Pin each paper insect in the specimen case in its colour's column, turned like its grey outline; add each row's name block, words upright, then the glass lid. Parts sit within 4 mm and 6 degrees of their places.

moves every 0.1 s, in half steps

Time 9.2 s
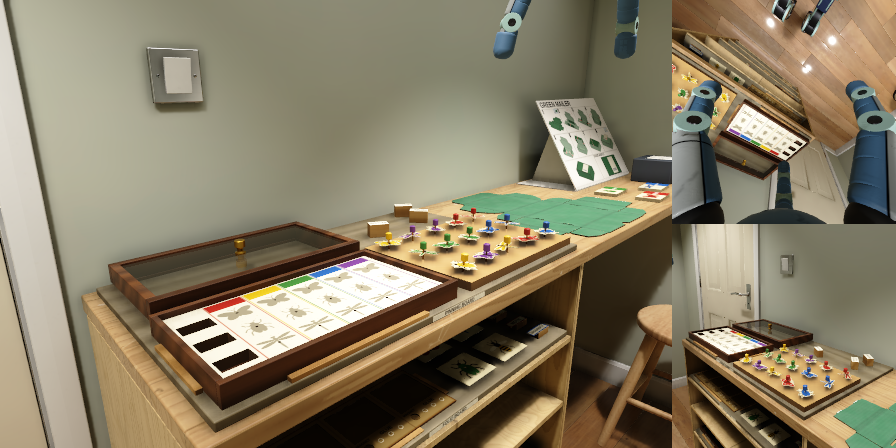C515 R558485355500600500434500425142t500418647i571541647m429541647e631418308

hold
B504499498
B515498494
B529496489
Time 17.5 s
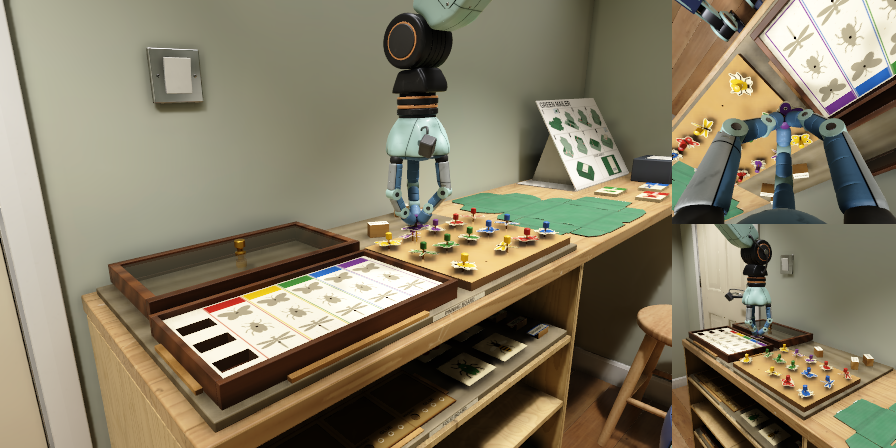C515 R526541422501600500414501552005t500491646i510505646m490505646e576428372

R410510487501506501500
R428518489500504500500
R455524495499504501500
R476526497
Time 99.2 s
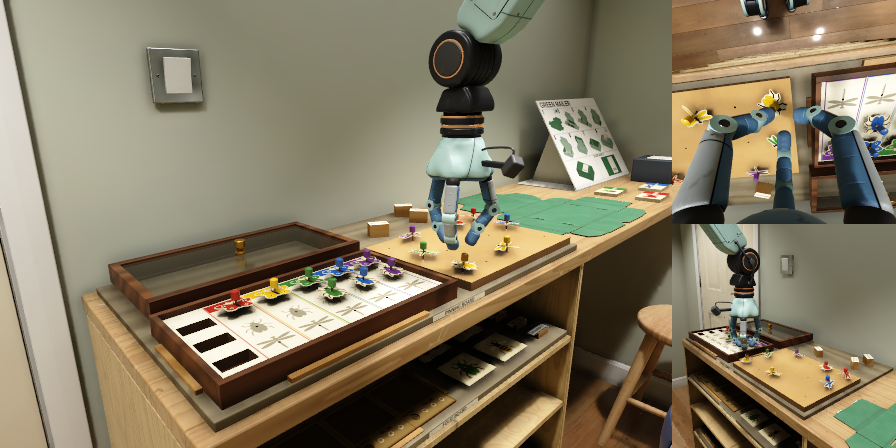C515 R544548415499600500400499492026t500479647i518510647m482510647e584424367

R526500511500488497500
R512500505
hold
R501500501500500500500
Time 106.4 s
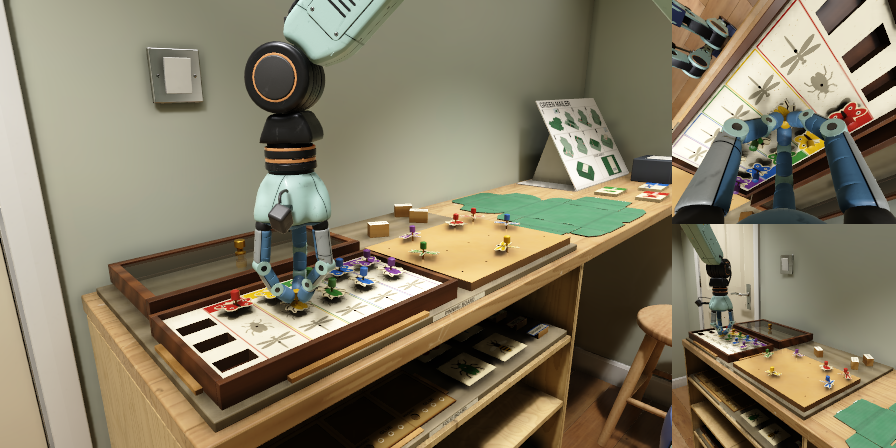C515 R485554382499600500415500553006t500491646i510506646m491506646e553438365

Rt500499500i501500500m499501500
Rt500497500i503502500m497502500
Rt500496500i503502500m497502500
hold
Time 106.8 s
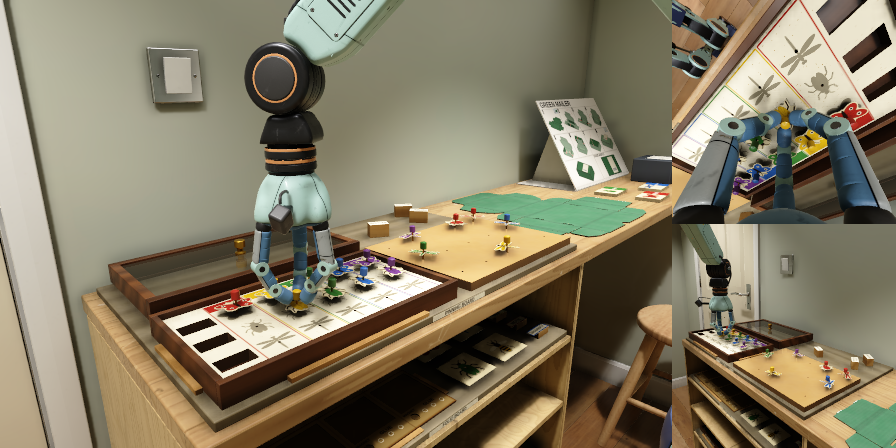C515 R486554382500600500415500553013t500487646i513508646m488507646e553438365

Rt500497500i501500500m498501500
Rt500498500
hold
Rt500499500m499500500
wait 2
R500490500
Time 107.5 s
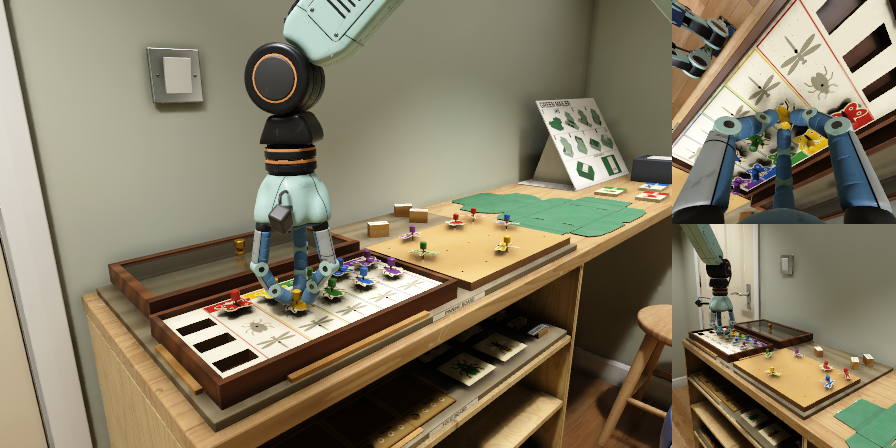C515 R486554382500600500415500553016t500484646i514508646m486508646e553438365

R501480501t500495500i504503500m496503500
R505472506500498500500
R511468515500494500500
R524476532500488500500m498501500
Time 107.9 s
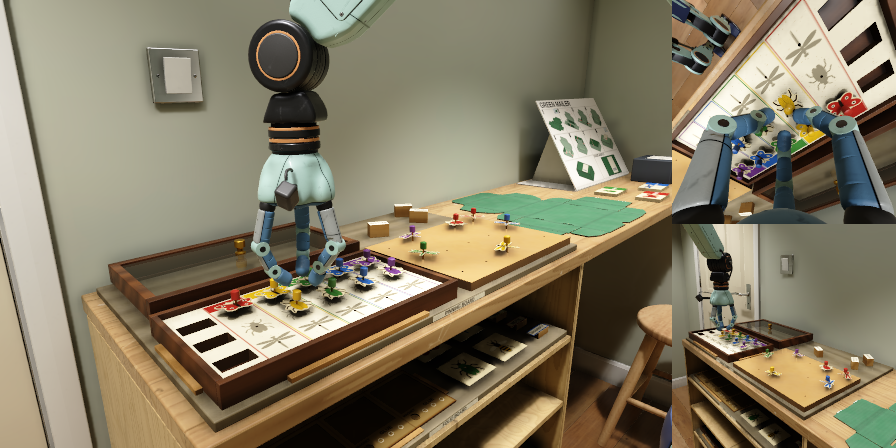C515 R487548384499600500414499550025t500479646i517511646m482511646e556436365

R538488552500484500500
R552496567500478500500
R561500577500472500500
R563500583500470500500
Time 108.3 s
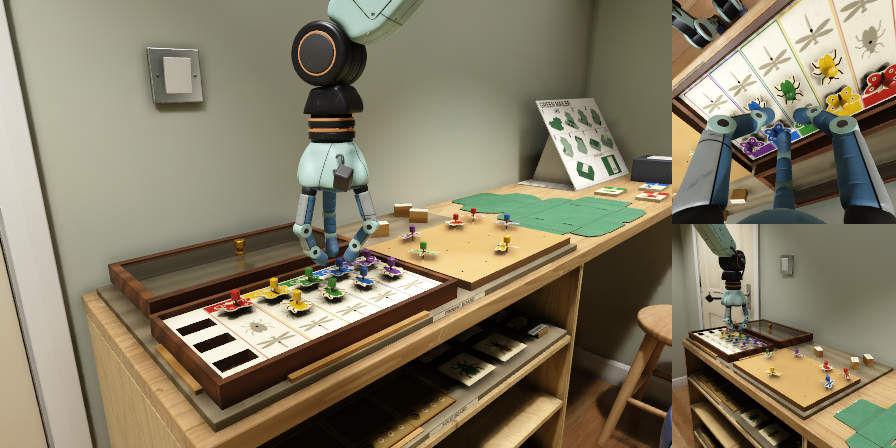C515 R497547397499600500407499537026t500479646i518511646m482511646e562433369

R565502584500470500500
R563500586501470499500
R565500587501470499500
R566502586501470499500
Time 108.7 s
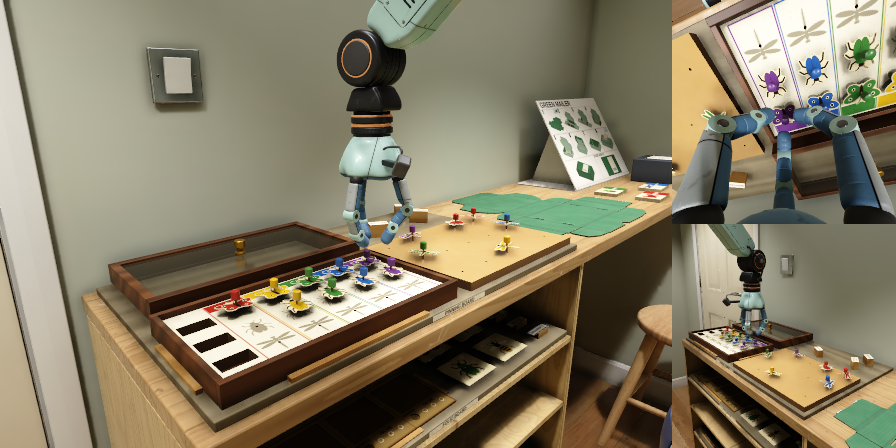C515 R511547416499600499401499515026t500479646i518511646m482511646e568433374

R566502586501470499500
R566502586501468499500
R563502586500470500500
R563502586500470500500
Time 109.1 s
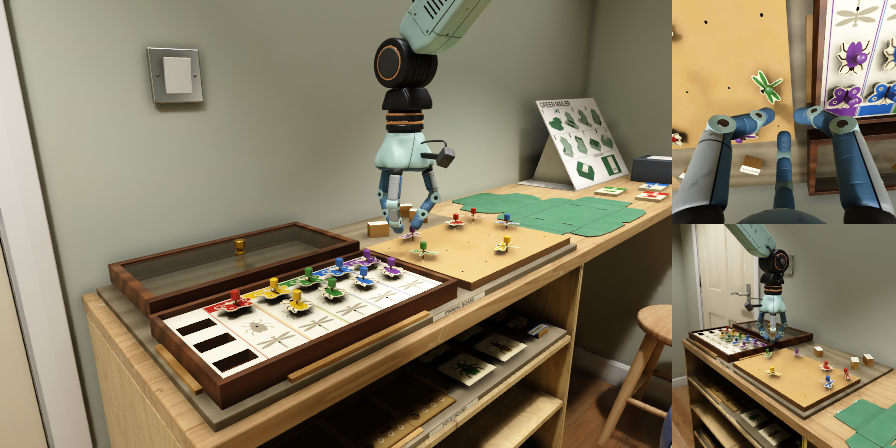C515 R527547438499600499401499489026t500479646i518511646m482511646e572434382

R565500584501470499500
R566500586501470499500
R565502584501470499500
R563502586501470499500
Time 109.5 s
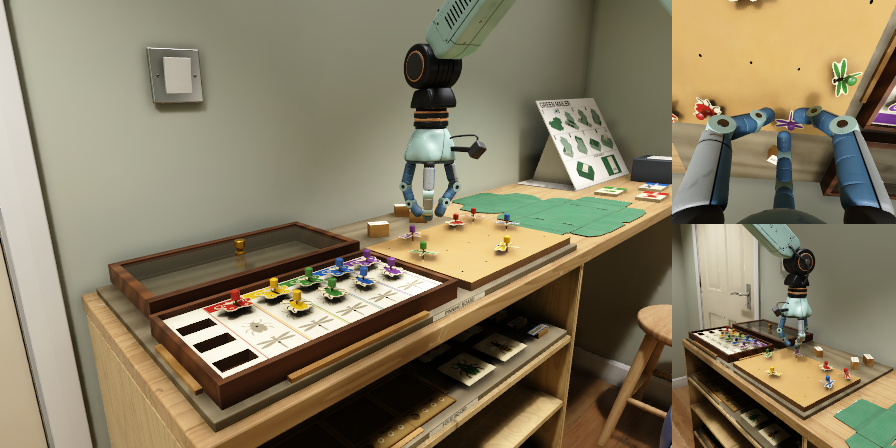C515 R542548456500600499406499467026t500479646i518511646m482511646e575438390

R563502586501470499500
R563502583501470499500
R557502575501472499500
R544500558503480500500
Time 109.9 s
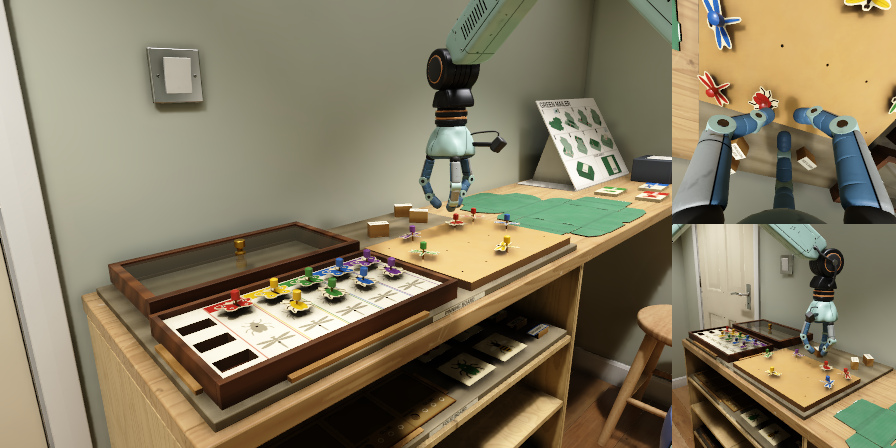C515 R555548474500600499415500447026t500479646i518511646m482511646e579444400

R530500540501486501500
R517500522500492500500
R508500512501496499500
hold
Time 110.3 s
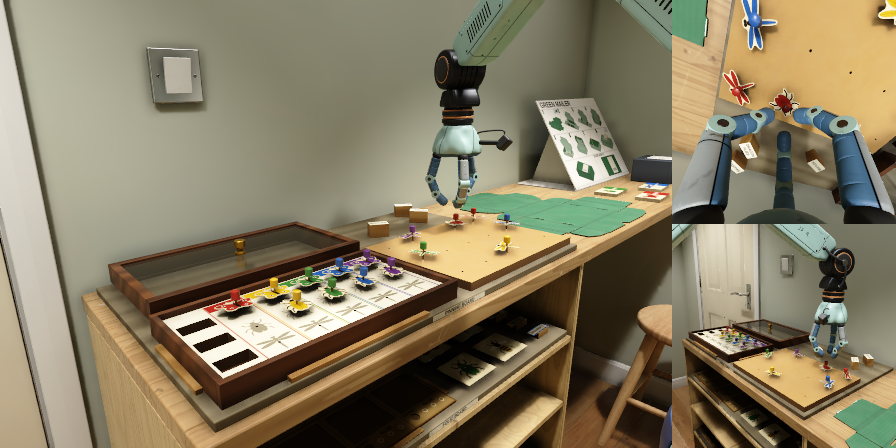C515 R558548478500600500418500443026t500479646i518511646m482511646e580447404

hold
hold
hold
R501508499
R502518496
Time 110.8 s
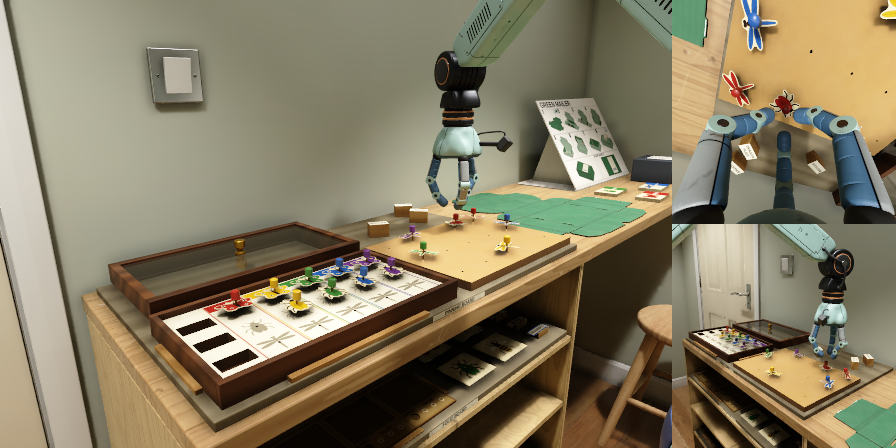C515 R558548478500600500418500443026t500479646i518511646m482511646e580447404

R502524496
R503526497
R501522499
R500516500
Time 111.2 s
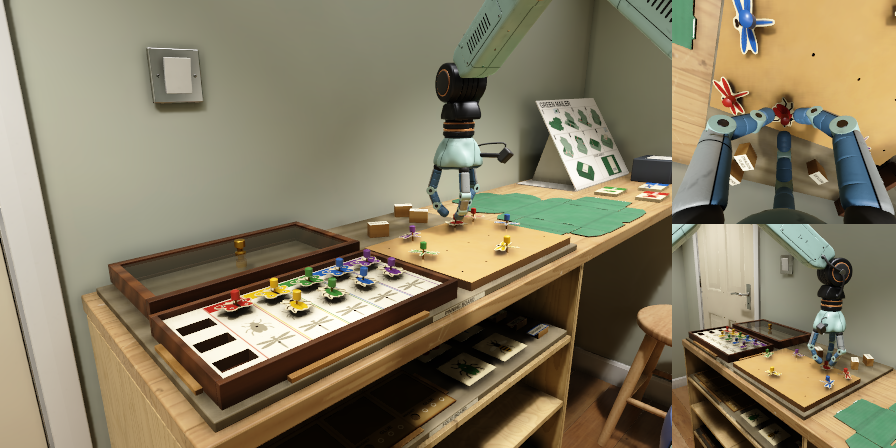C515 R559554478500600500418500443026t500479646i518511646m482511646e580448405

R500510500
hold
hold
Rt500504500i497498500m504498500
hold
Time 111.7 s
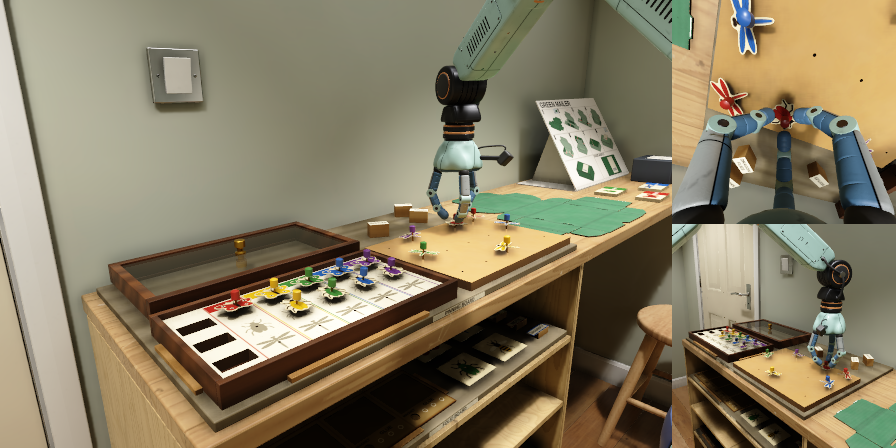C515 R559555478500600500418500443026t500479646i518511646m482511646e580448406

Rt500504500m504498500
Rt500504500i497498500m504497500
Rt500504500i497498500m504497500
Rt500504500i497498500m504497500
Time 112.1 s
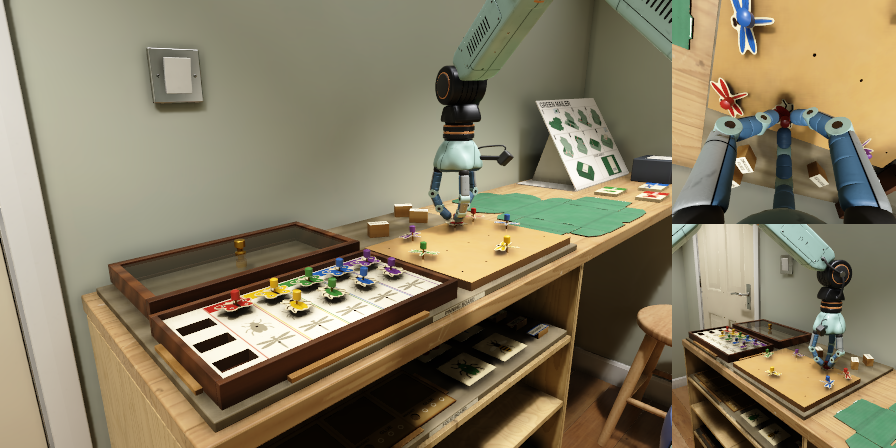C515 R559555478500600500418500443014t500485646i514508646m487507647e580448406

Rt500504500i497498500m504498500
Rt500504500i497498500m504498500
Rt500504500i496498500m505497500
Rt500503498i496497497m505497497
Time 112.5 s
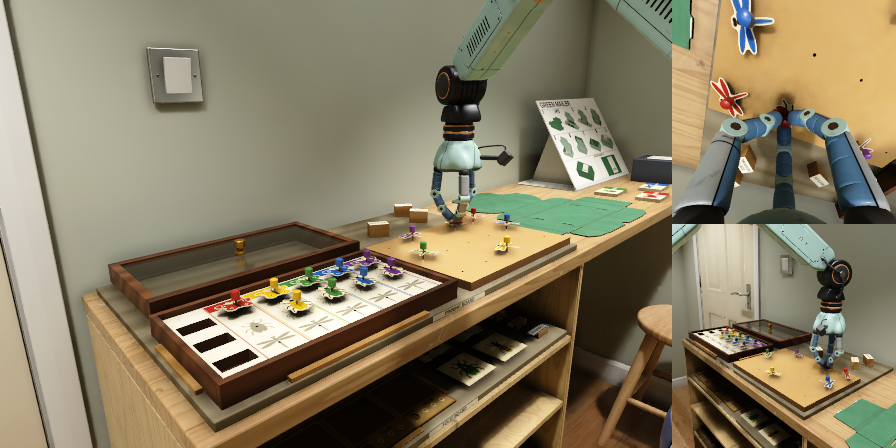C515 R559555478500600500418500443008t500489647i512507647m490506648e580448406

Rt500508495i489493493m512493492
Rt500512492i484491489m516491488
Rt500509495i488493493m512493492
hold
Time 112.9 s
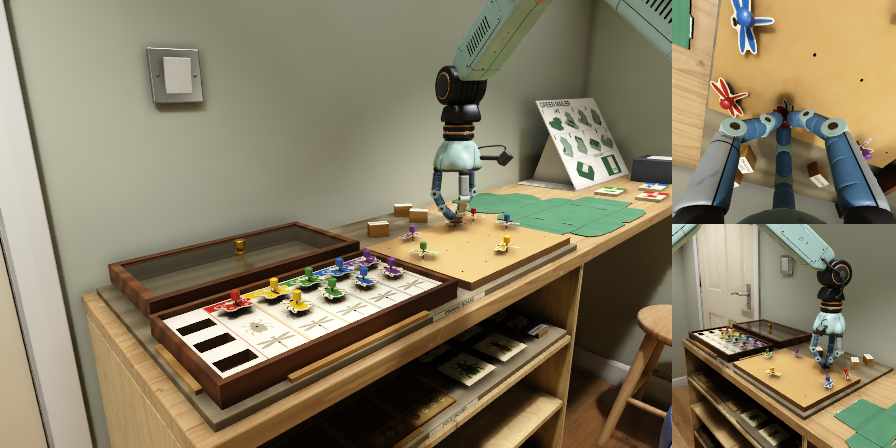C515 R559555478500600500418500443006t500490645i511506646m492505646e580448406

Rm512494493
hold
hold
R500490500
R499478499
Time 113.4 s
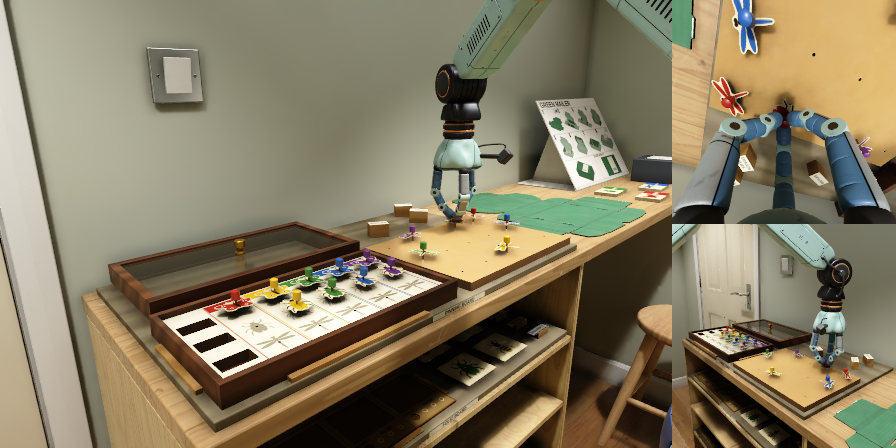C515 R558553478500600500418500443006t500490645i511506646m491505646e580448405

R497462497t500509495i487493492m513493492
R495452494
R485452481500504500500t500510495i487492492
R471460464500510500500m514493491
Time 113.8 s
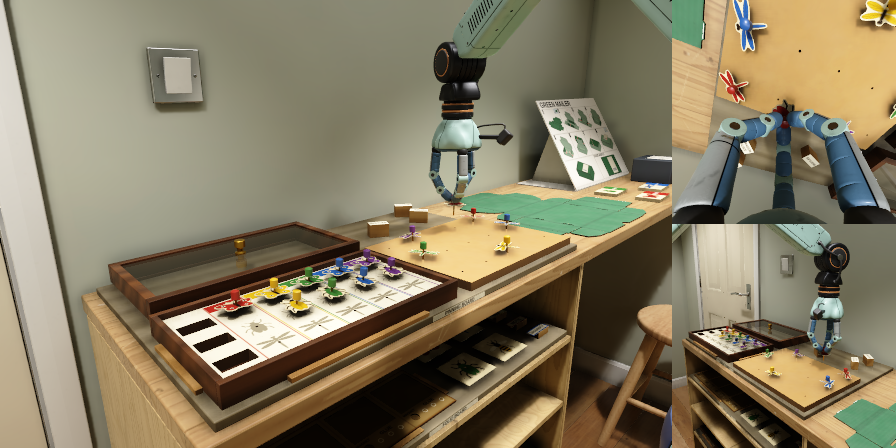C515 R557545476500600500417500444006t500490645i510506645m491505646e580444401

R455476444497518500500i486492492
R443488430497524500500t500511494i486492491
R436494423500526500500m515492490
R432498418500528500500i485491491
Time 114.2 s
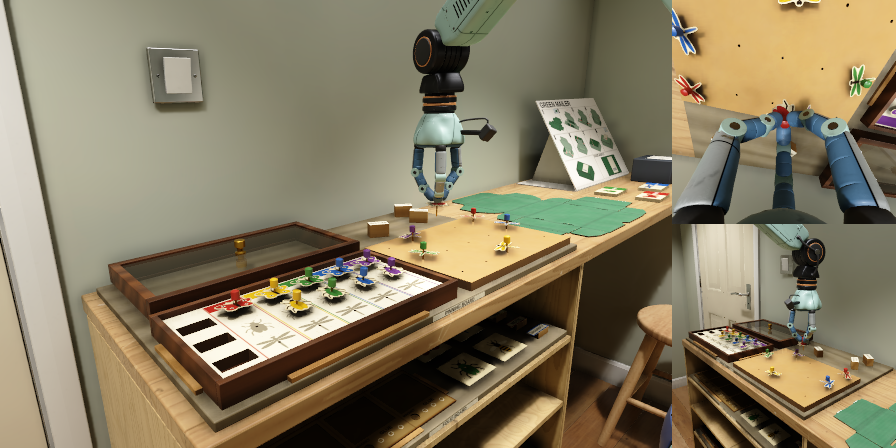C515 R545541461500600500409500458006t500490645i510506645m491504646e578438391

R431500414500528500500m516492490
R430500413500528500500t500513493i483490489m517491488
R431500417499528501500m517491489
R430500415499530501500
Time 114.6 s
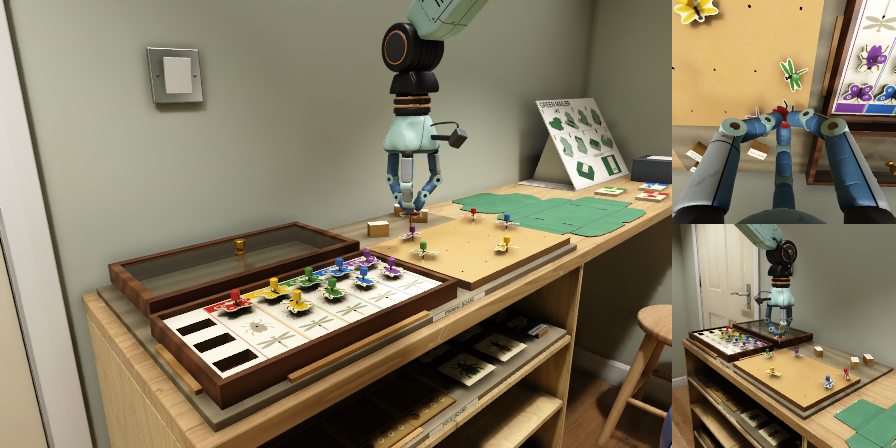C515 R528541440500600500402500481005t500490645i510506645m492504646e574433382

R431500417500530500500
R432500416500530500500
R432500416499528501500
R431500417499528501500
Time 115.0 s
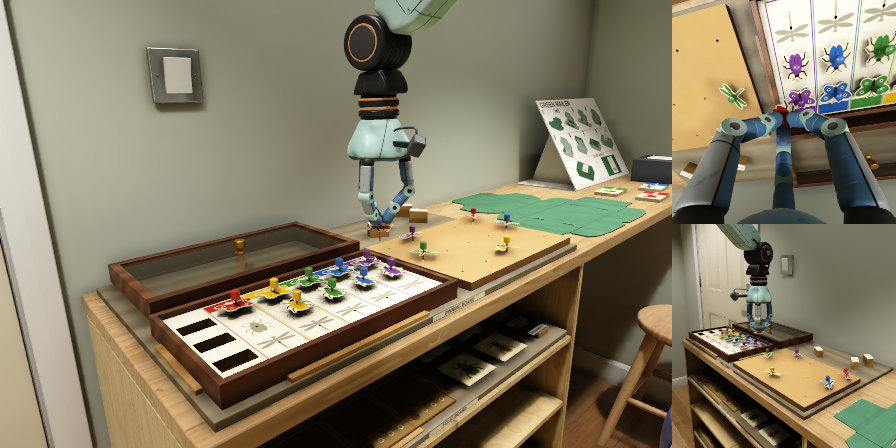C515 R513541421500600501400500503005t500490645i510506645m492504646e570432375

R431500417499530501500
R431500417499530501500
R431500417499528501500
R431500417499528501500
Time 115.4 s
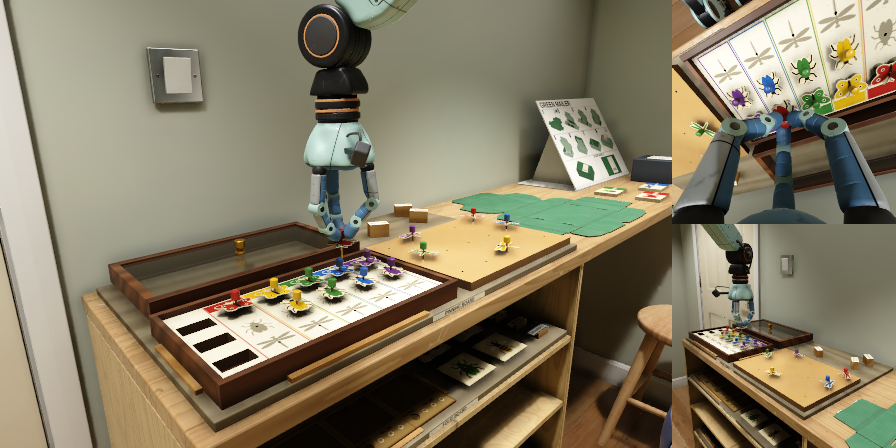C515 R498541402500600500403500525005t500490645i510506645m492504646e565432370

R431500414500530500500
R430500415500530500500
R430500415499528501500
R434502420499528501500
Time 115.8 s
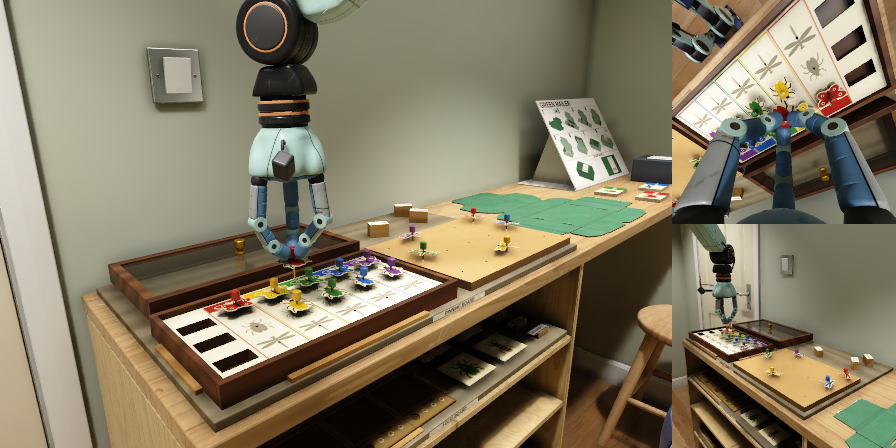C515 R483541383501600500411500546005t500490645i510506645m492504646e557435364

R444508432499524501500
R455516444499518501500
R471524464499510501500
R483526481499506501500
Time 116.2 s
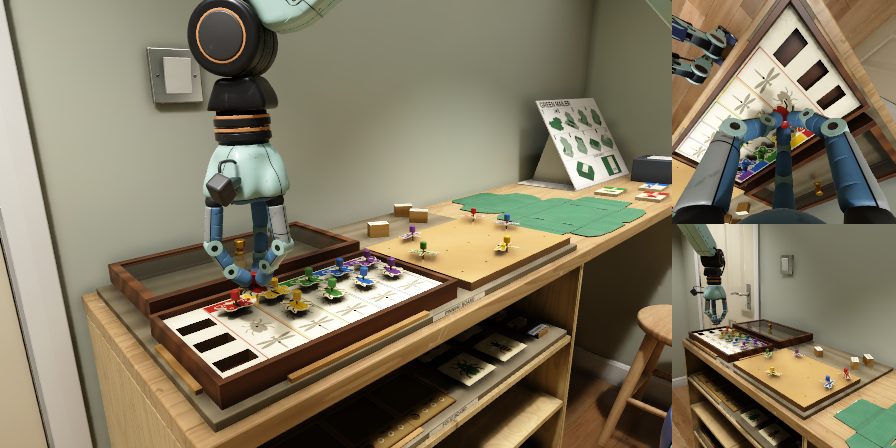C515 R474545373500600500417500556005t500490645i510506645m492504646e549439361

R493520493
R499512499
hold
hold
R500500500
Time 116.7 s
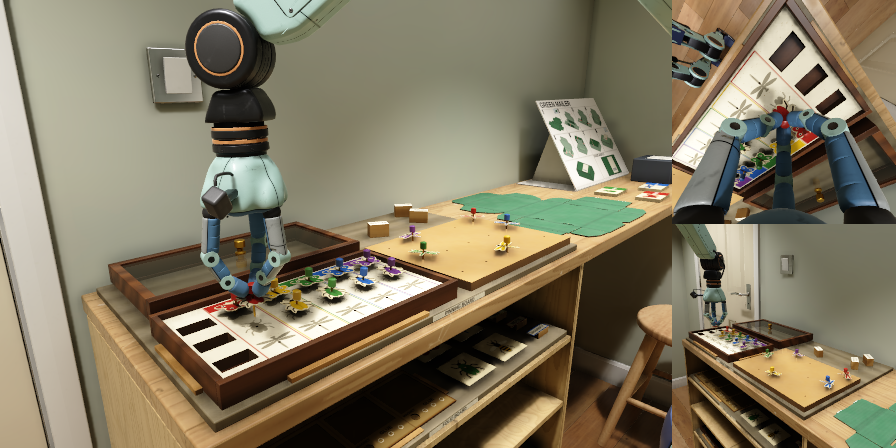C515 R474547372500600500418500557005t500490645i510506645m492504646e548441361

hold
hold
R501506501500494503500
R504512502497488505500
R503514503497490505500
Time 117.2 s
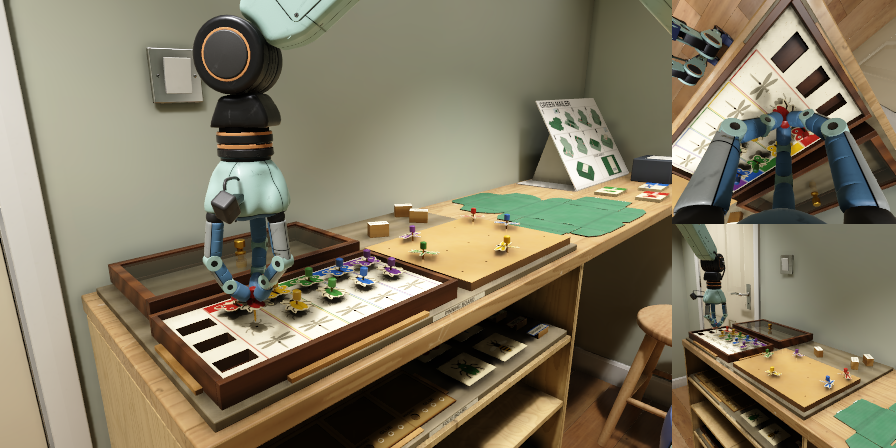C515 R474549372498600499415499553005t500490645i510506645m492504646e548440361

R503512503
R500512500500498500500
R500510500
hold
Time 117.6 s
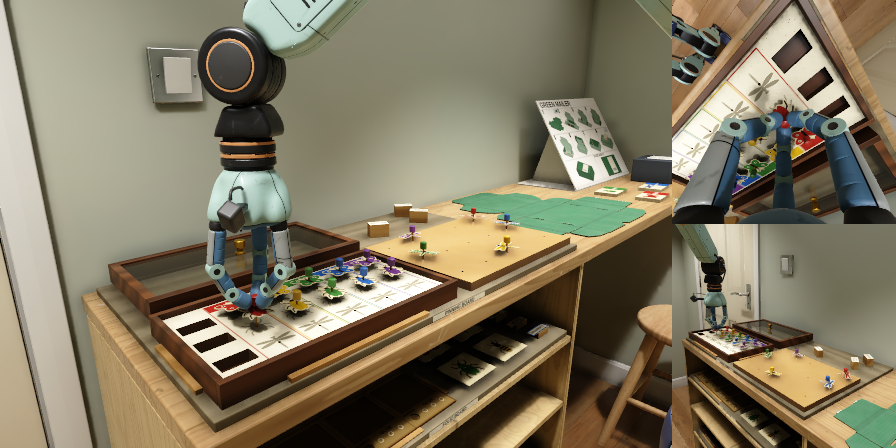C515 R474551373497600498414498551005t500490645i510506645m492504646e548441362

hold
hold
R501506499m517492489
R501510499
R501512499
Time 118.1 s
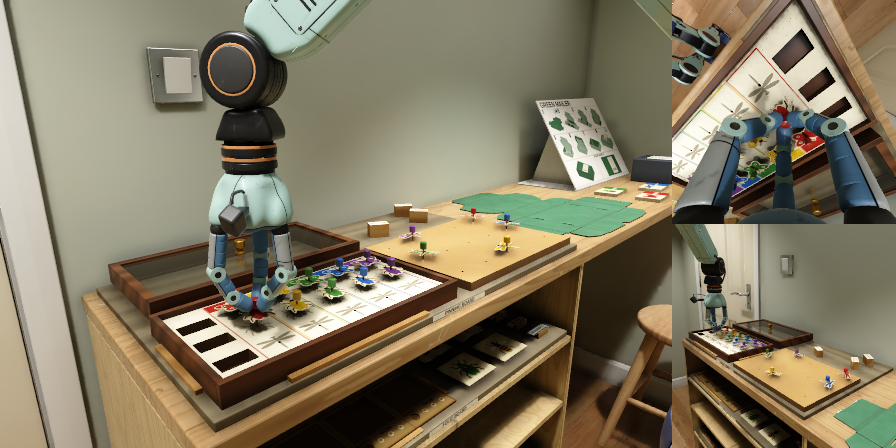C515 R474552373497600498414498551005t500490645i511506645m492505646e547441362

R503512500
R503508500
Rt500510495i487492492m513494492
Rt500503499i496497498m505498498
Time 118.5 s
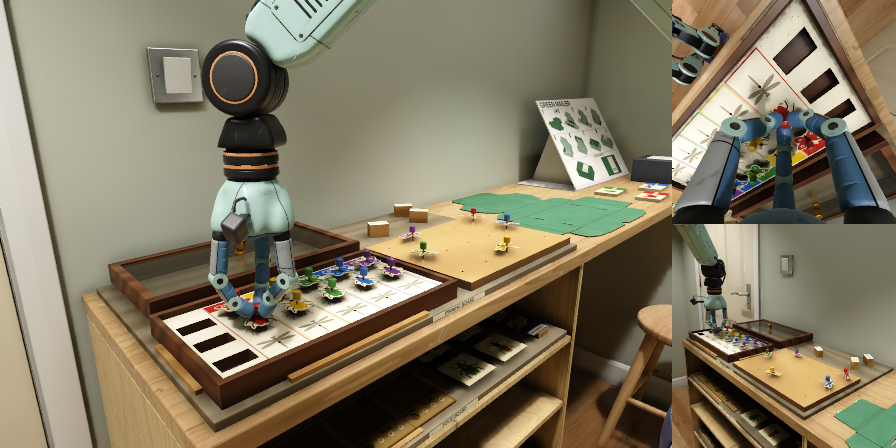C515 R475554373497600498414498551005t500490645i511506645m492505646e547442362

Rt500499500i501500500m499500500
Rt500497500i503502500m497501500
hold
hold
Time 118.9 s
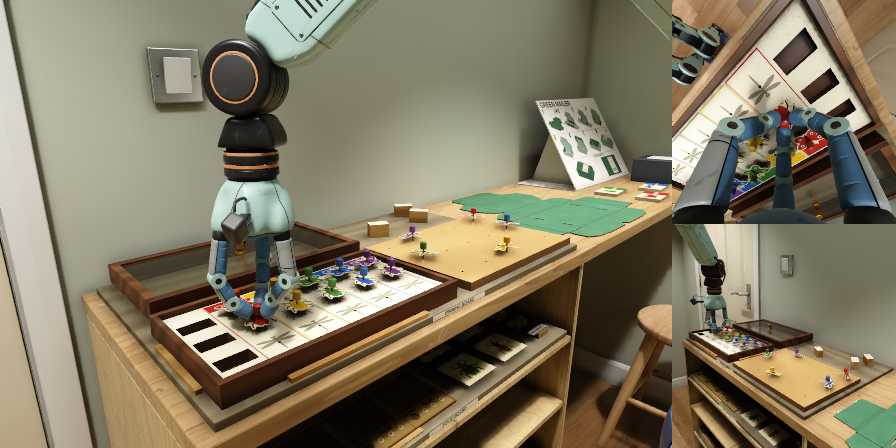C515 R475554373497600498414498551011t500487646i513508646m489506646e547442362

Rt500499500i500500501m498502500
Rt500498500m498502500
Ri500500501m498502501
Rt500498501
hold
Ri501500500m499500500
R500492500
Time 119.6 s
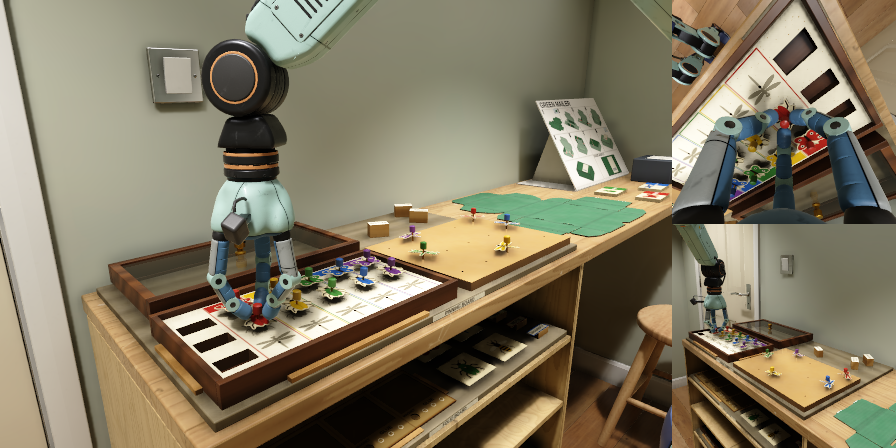C515 R475554373497600498414498551016t500484647i514508647m486508647e547442362

R500482500t500495500i504503500m495503500
R503472506i504503500m496503500
R509468513
R520476528
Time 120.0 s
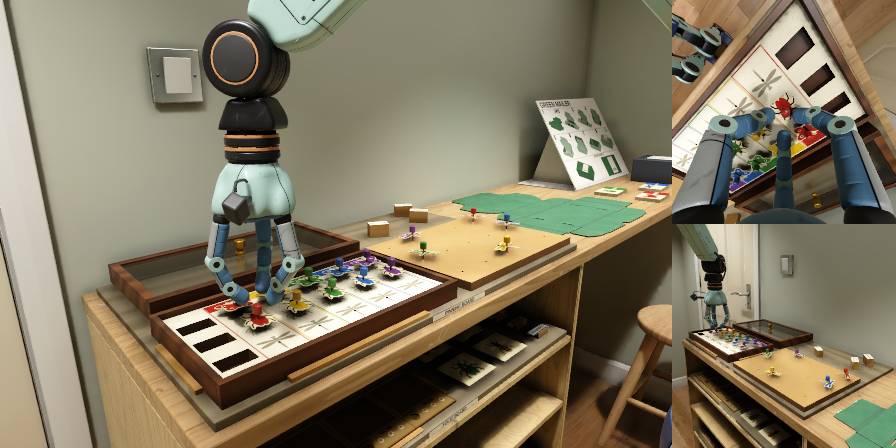C515 R475549374497600498414498551025t500479647i517510647m483510647e550439362

R533486546
R545494565
R553498574501502499500
R559500581
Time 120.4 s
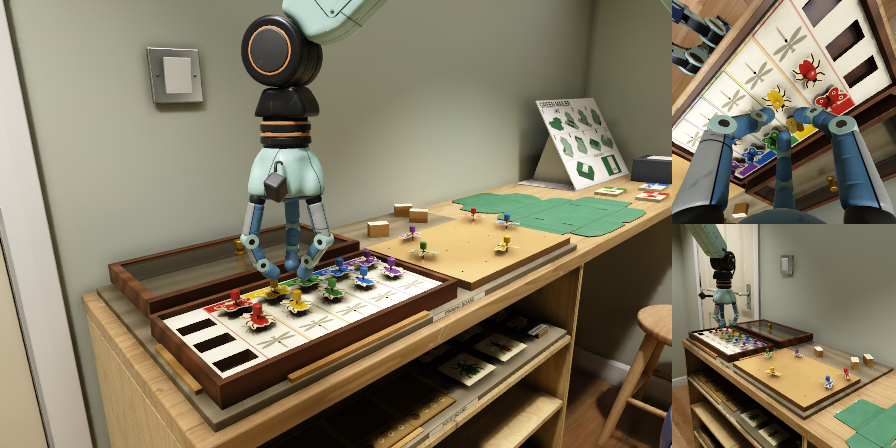C515 R483547385497600498414498551026t500479647i518511647m482511647e556436366

R561502583
R560502585500500497500
R559502584
R558502582501502499500
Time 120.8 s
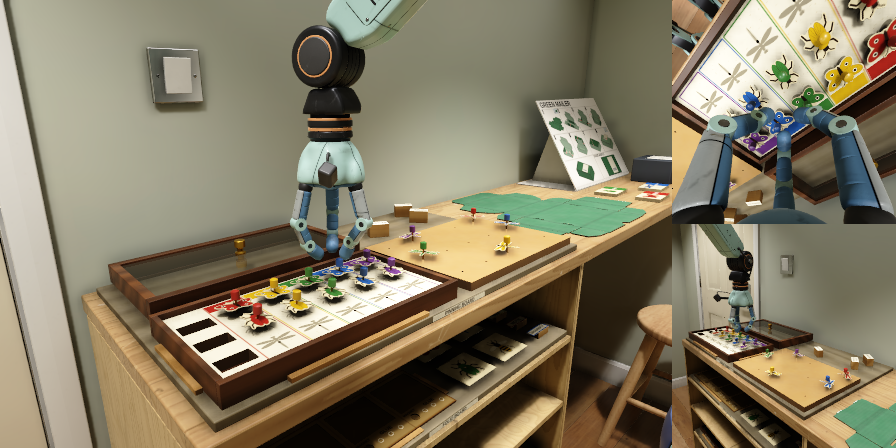C515 R498547406498600498414499552026t500479647i518511647m482511647e562435372

R558500582
R560500585
R559500584503500497500
R559502584
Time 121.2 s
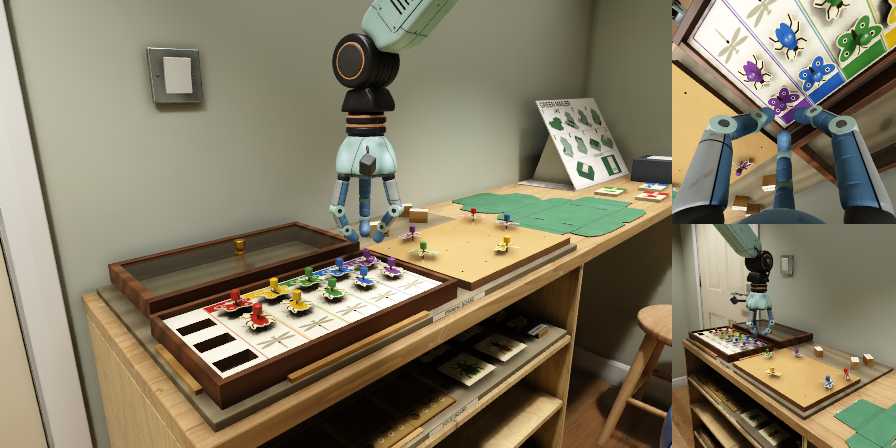C515 R511547424498600499415499552026t500479647i518511647m482511647e566435378

R558502582501502499500
R560502585
R559502584
R555502577500500497500
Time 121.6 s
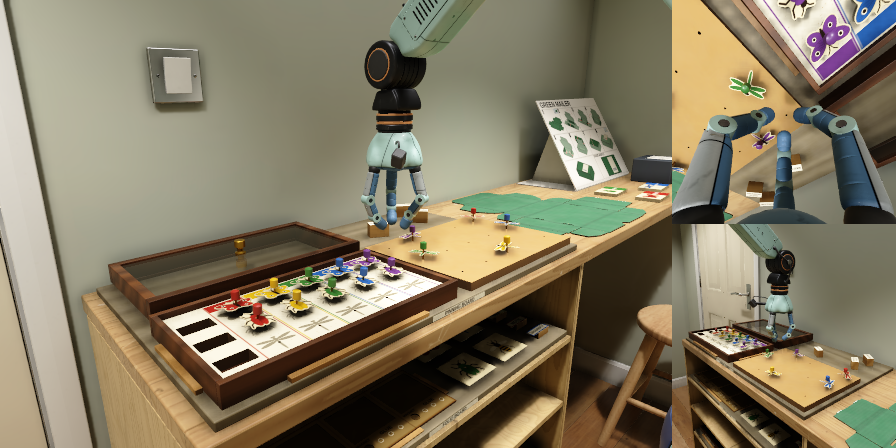C515 R524548443499600499415499553026t500479647i518511647m482511647e570438386

R550500571502502496500
R537500556
R528502540
R514500522
